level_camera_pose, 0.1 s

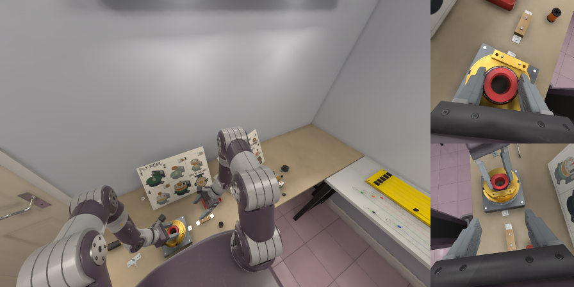R -85 753 304, -59 75 -29, -45 -1 89, 75. L -224 855 236, 45 80 39, 66 -1 -75, 56. Base. Camera 947, 0 69 73, 100 0 0
R479688326441575471455499589075 L444714309545580539566499425056 B500500500

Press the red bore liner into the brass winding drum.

R478688326441575471455499589075 L444714309545581538566499425046
